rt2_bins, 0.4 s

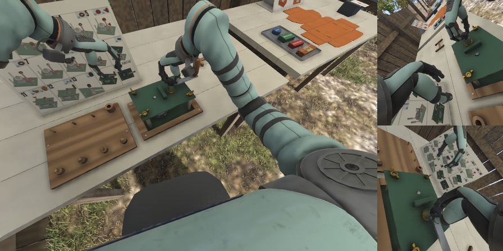R 487 -69 141, 0 0 -100, 70 71 0, 17, tips 14 24 105, 21 54 106, 5 53 105. L 542 112 170, 0 0 -100, -58 81 0, 39, tips 12 -13 105, 20 -65 106, 5 -65 105. Base. Camera 151 -20 457, 43 -17 -89, -28 -96 5

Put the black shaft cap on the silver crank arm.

0 128 128 128 128 128 128 182 127 118 130 129 136 130 128 134 130 128 128 128 128 128 128 132 128 128 128 128 128 128 128 128 128 128 128 128
